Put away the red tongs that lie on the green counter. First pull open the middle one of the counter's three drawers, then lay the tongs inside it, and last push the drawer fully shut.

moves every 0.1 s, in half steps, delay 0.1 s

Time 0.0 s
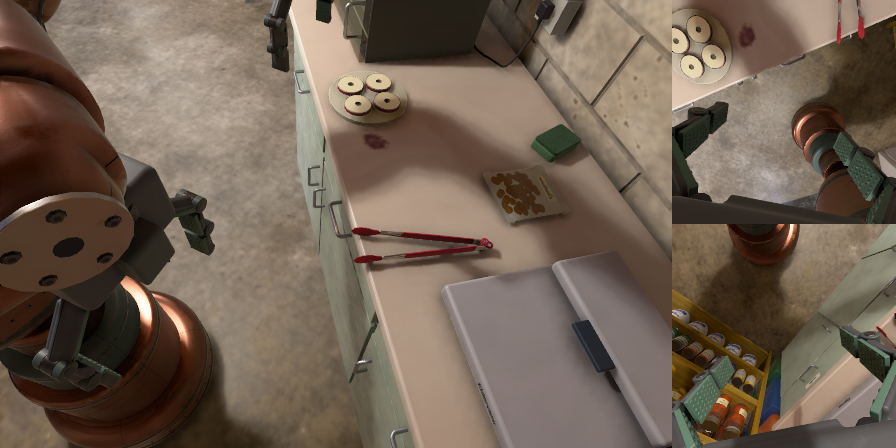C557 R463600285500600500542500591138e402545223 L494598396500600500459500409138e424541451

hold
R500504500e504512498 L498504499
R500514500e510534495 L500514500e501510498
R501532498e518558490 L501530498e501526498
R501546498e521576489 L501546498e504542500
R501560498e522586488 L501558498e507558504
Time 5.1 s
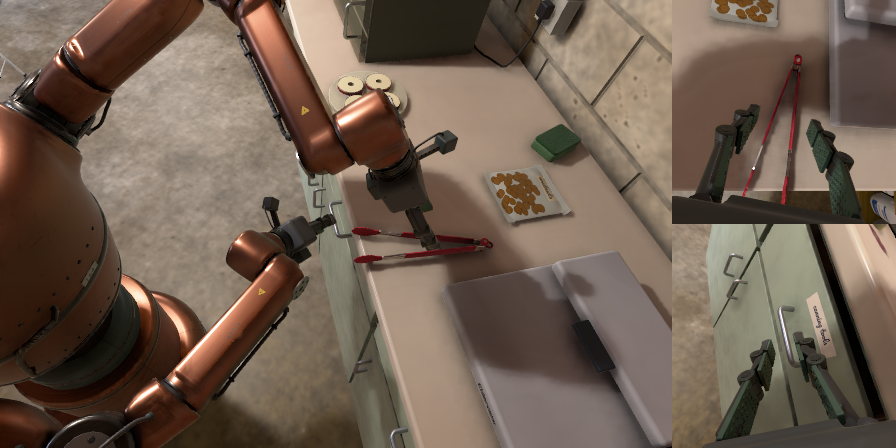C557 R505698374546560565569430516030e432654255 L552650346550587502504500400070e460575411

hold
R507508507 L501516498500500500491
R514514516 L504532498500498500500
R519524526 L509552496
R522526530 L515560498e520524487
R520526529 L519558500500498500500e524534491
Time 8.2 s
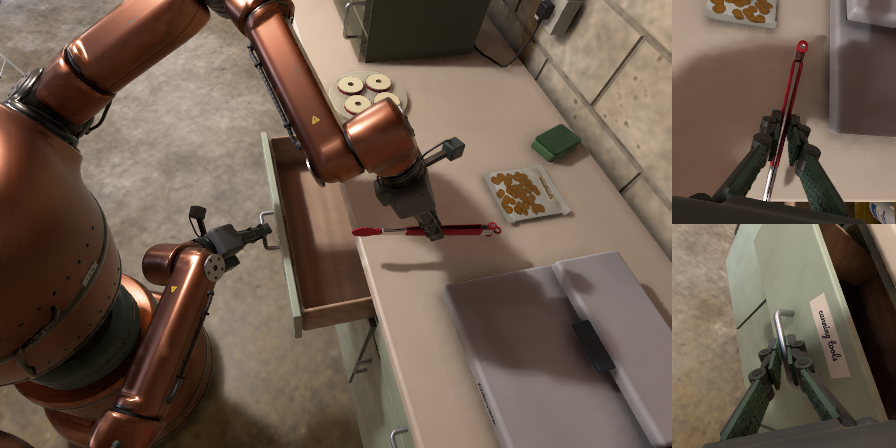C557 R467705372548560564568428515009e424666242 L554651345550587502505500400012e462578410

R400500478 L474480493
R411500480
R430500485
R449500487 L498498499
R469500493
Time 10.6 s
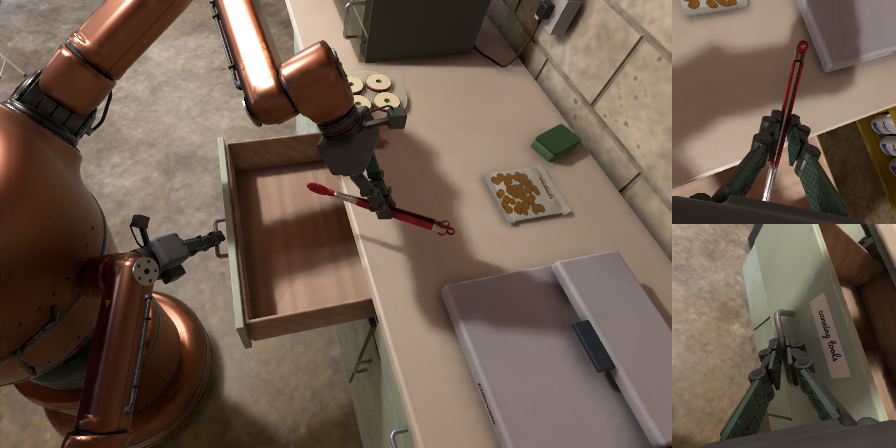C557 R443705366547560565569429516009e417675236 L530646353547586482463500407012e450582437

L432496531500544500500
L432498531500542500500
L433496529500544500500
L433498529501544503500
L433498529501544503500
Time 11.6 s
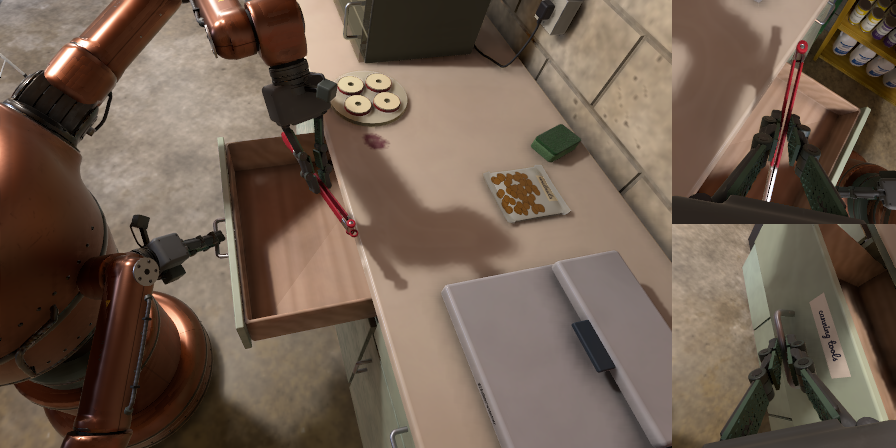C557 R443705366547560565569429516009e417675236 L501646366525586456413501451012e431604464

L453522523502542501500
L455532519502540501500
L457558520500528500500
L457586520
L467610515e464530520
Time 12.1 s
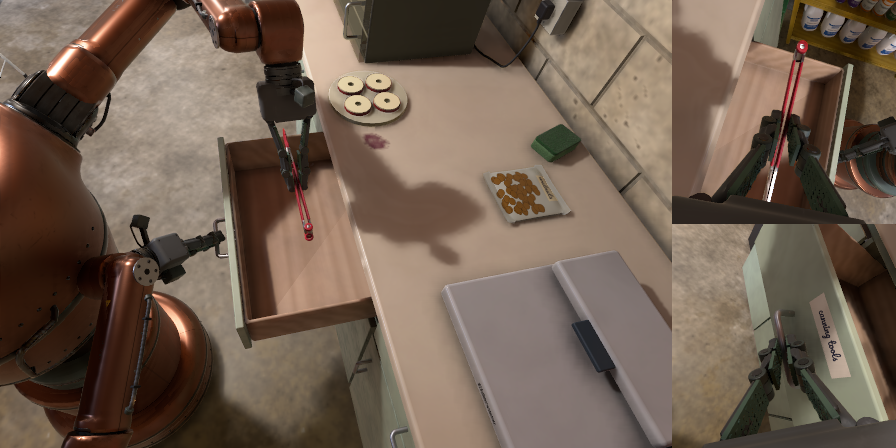C557 R443705366547560565569429516009e417675236 L491654371512586451403500477012e425610468

L481620507502500501500e475510513
L493624503
L497626501
L499624502
L500622500
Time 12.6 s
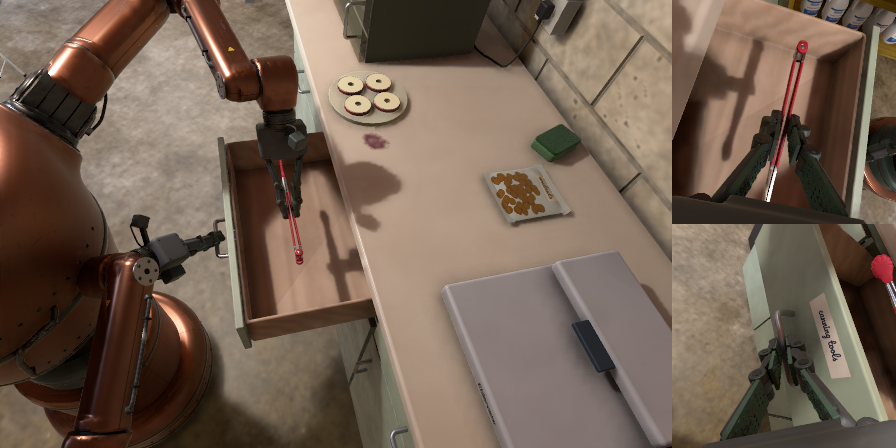C557 R443705366547560565569429516009e417675236 L488682372510587451402500478012e421613471

L500614500e533470481
L500602500e538464477
L499578502e536468475
L499556502
L502540501
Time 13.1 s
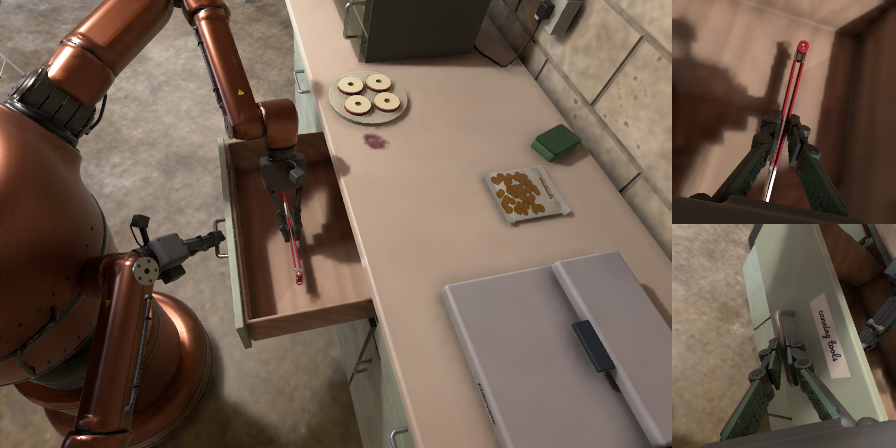C557 R443705366547560565569429516009e417675236 L487705372511587451402500478012e428607466

L500532500500500500540
L500520500500500500540
L500506500500500500540
L500498500501500498536
hold
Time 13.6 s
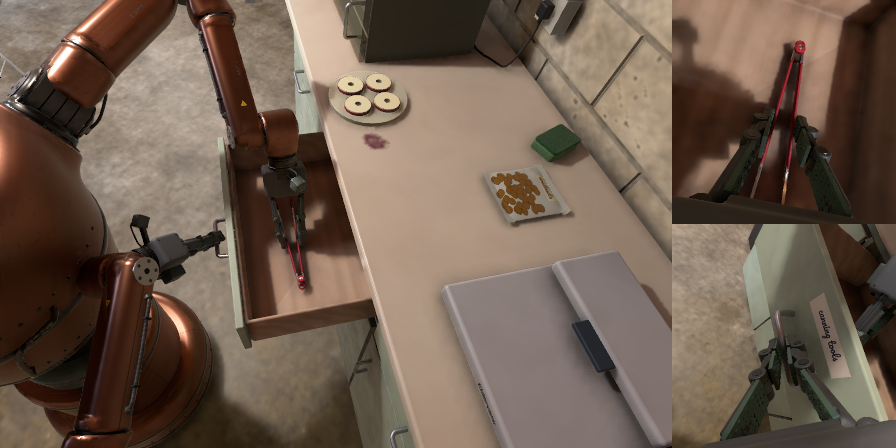C557 R443705366547560565569429516009e417675236 L487710373511587451402500478035e432604463

hold
L500496500
L500478500
L498454499
L498422499
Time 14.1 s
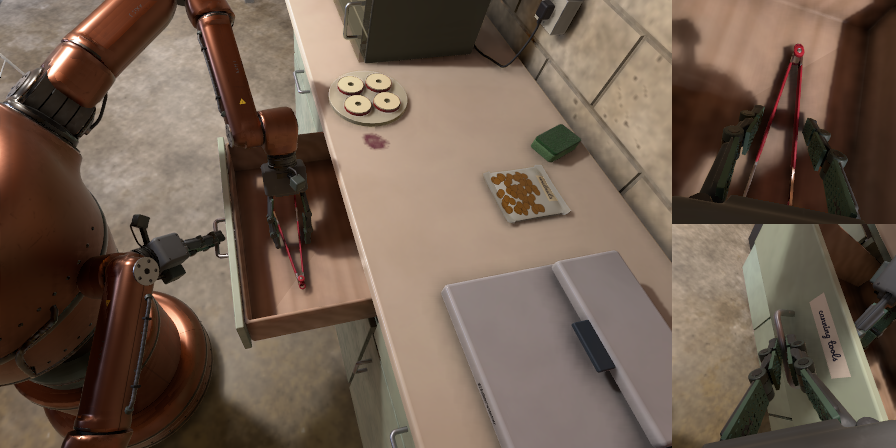C557 R443705366547560565569429516009e417675236 L488708372511587452402501478059e431605464

L498396499
L501378498
L498370499
L498366499
L498368499e492510505
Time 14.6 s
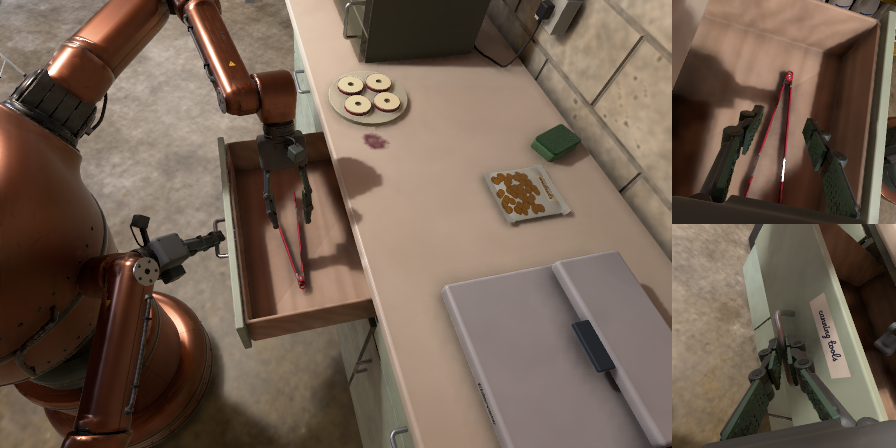C557 R443705366547560565569429516009e417675236 L488684372512587452403501478059e421614471

L498380499e504500498
L499398497e507494497
L499434497e507494497
hold
L498492499
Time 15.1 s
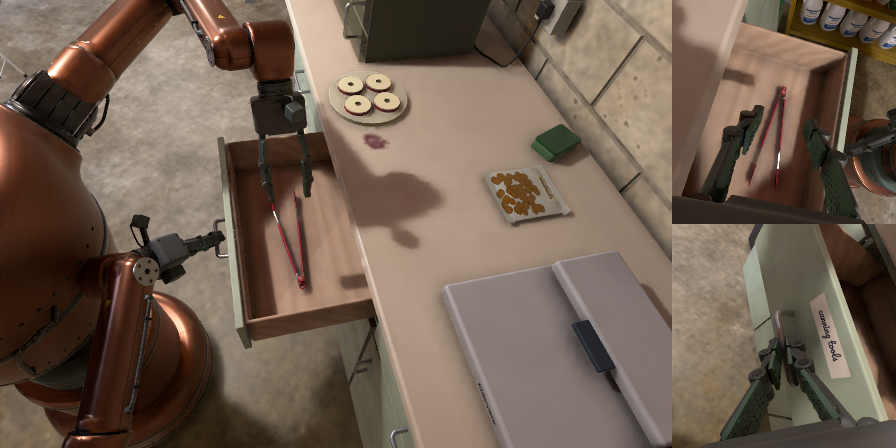C557 R443705366547560565569429516009e418675236 L487662372512587452402501478059e420615471

hold
hold
R514500504 L521482515
R532500508 L546462533
R562500515 L571442553
R583500518 L581436562
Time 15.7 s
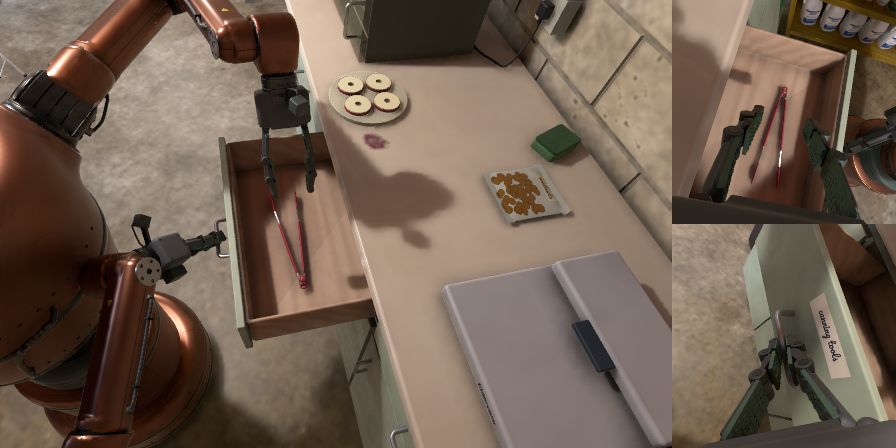C557 R444705367546560565569429516009e418674237 L490659375512587452402501478059e421615471

R598500523 L585430564
R609500525 L580432561
R614500526 L567444551
R614500526 L550460538
R611500526 L527478521
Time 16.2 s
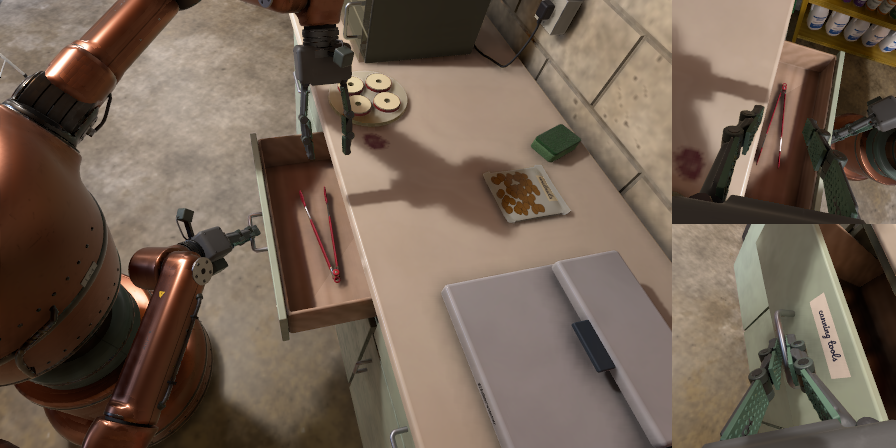C557 R465705372545560566569430516009e424666242 L508644388511587451402500478059e427609467

R611500526 L511490509
R612500527
R611500526
R603500524
R591500521
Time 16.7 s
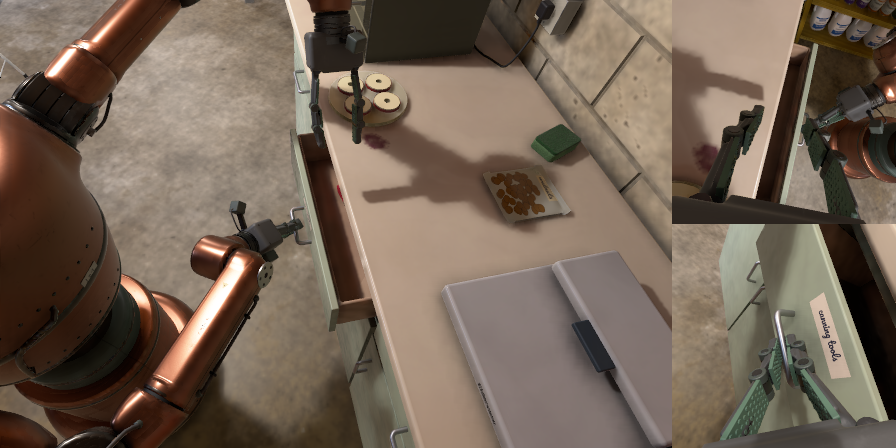C557 R490705377545560566569430516009e430659252 L511641391511587452402501478059e429607466

R569500517
R553500514
R539500510
R532500508
R524500508
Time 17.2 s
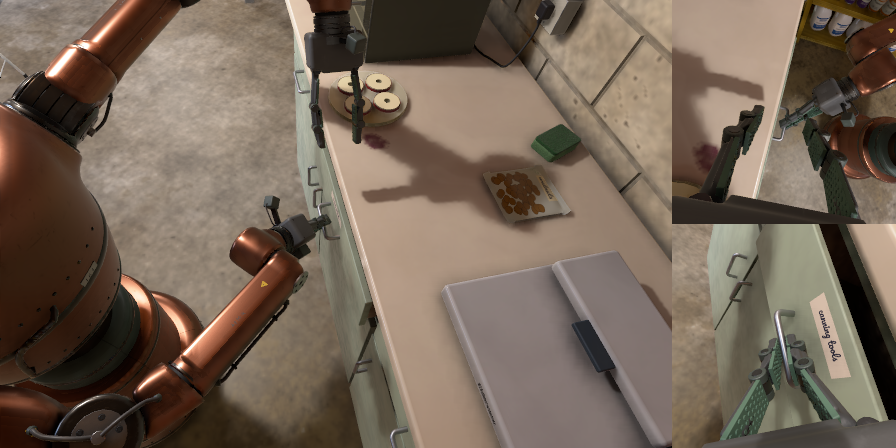C557 R505705381546560565569430516009e432657262 L511641391511587452402501478059e429607466

R516500505
R510500504 L500500500
R508500503
R508500503
R508500503
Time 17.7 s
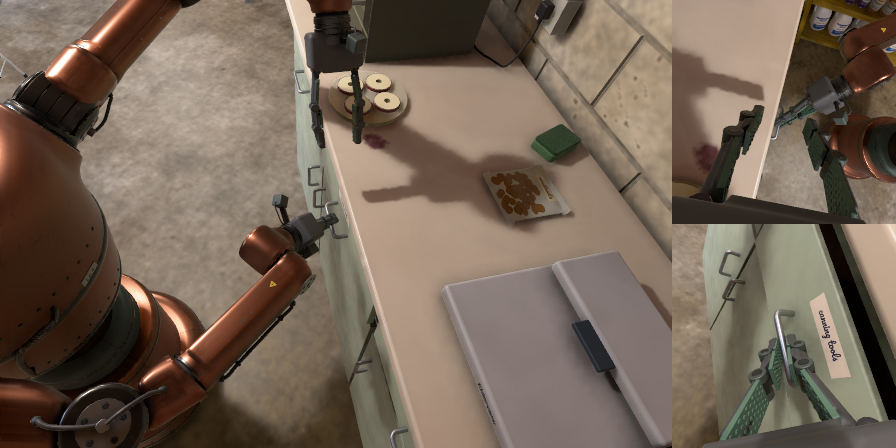C557 R509705381546560565569429516009e432657265 L511641391511587452402501478059e429607466

R505500503
R505500503
R505500503
R505500503
hold
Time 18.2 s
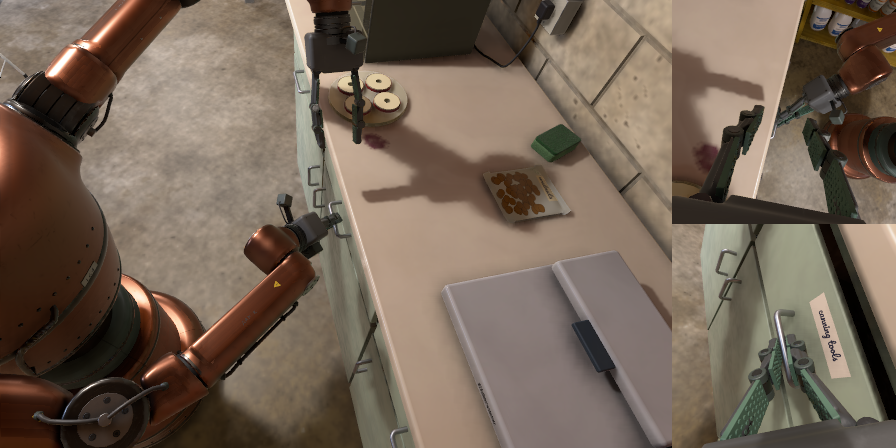C557 R511705382547560565569429516009e432657267 L511641391511587452402501478059e429607466

R503500502
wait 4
L502502501
hold
hold
hold
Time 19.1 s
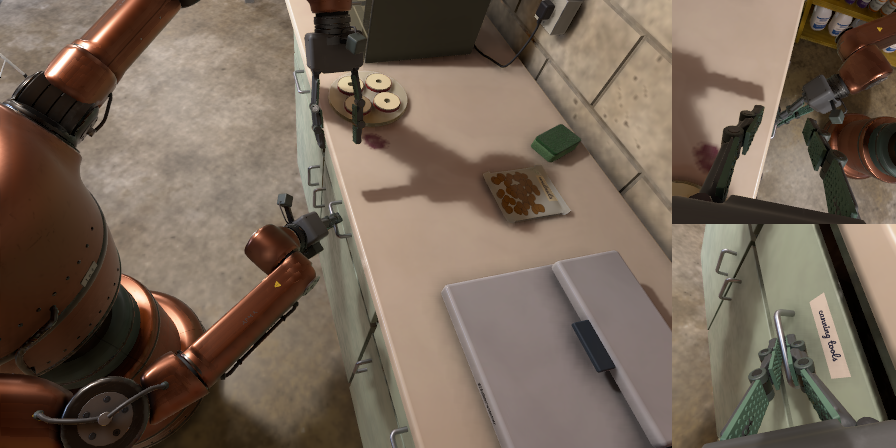C557 R512705382546560565569429516009e432657267 L512642391511587452402501478059e429607466

R503500502500502500521
hold
hold
R496496495
R489488484
R482476472
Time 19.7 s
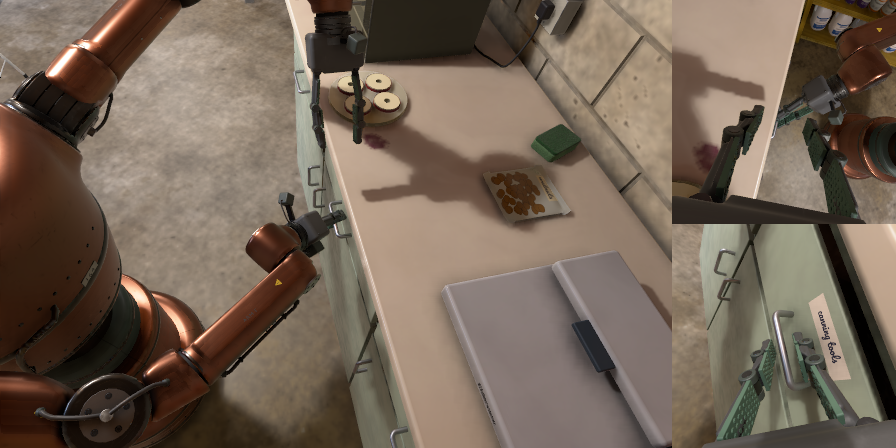C557 R512705382547560565569429516030e433657268 L512642391511587452402500478059e429607466

R469460455
R458446443500498500530
R452438433
R452438433
R458448446
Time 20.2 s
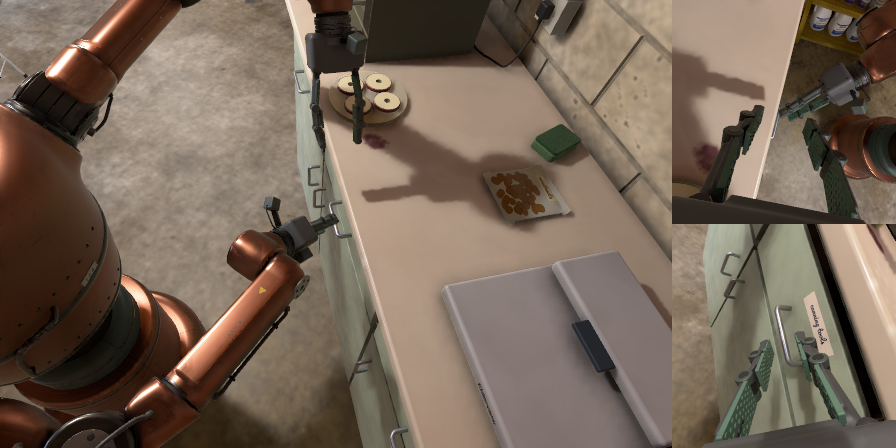C557 R505697373547560565569429516037e433652253 L512642391511587451402500478059e429607466

R470462460
R482480480
hold
R497498498
hold
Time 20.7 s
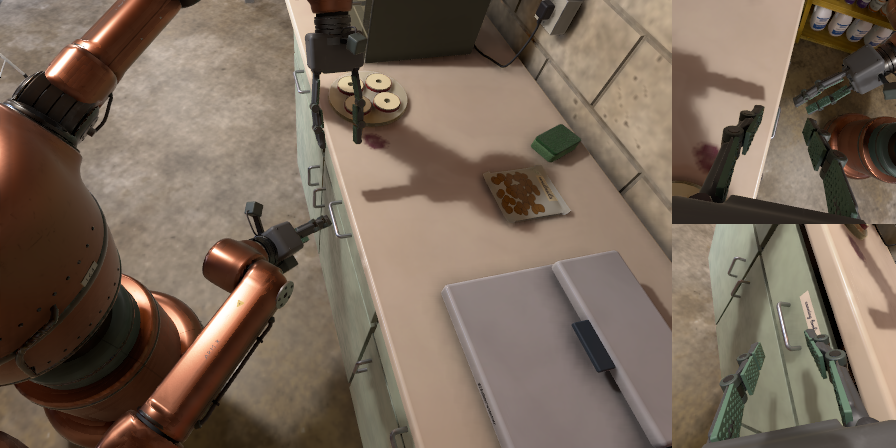C557 R499689365547560565569429516060e431648243 L512642391511587451402500478059e429607466

hold
hold
hold
hold
hold
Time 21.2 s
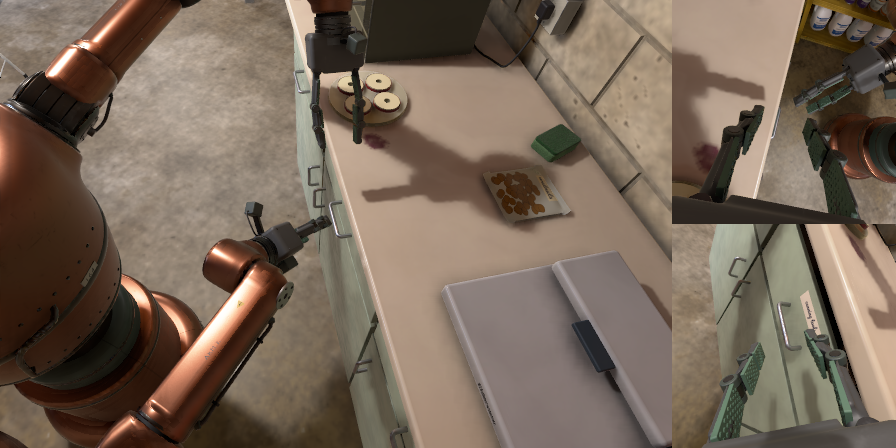C557 R499689364546560565569429516060e431648243 L512642391511587452402501478059e429607466

hold
hold
hold
hold
hold
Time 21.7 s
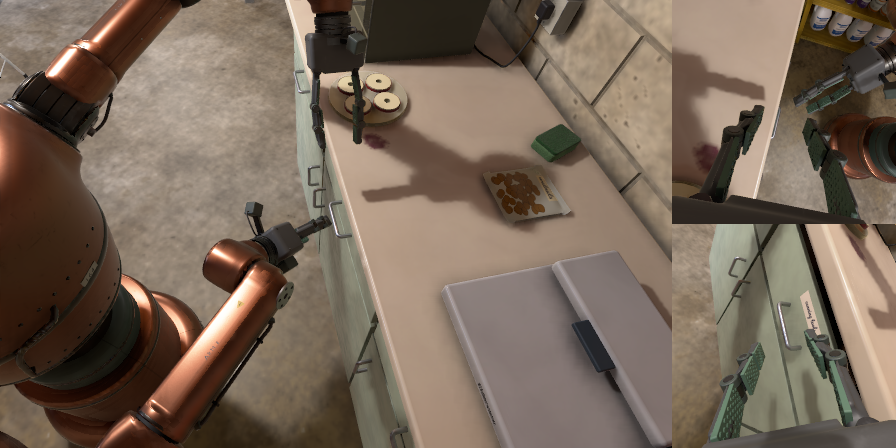C557 R499689364546560565569429516060e431648243 L512642391511587452402501478059e429607466

done
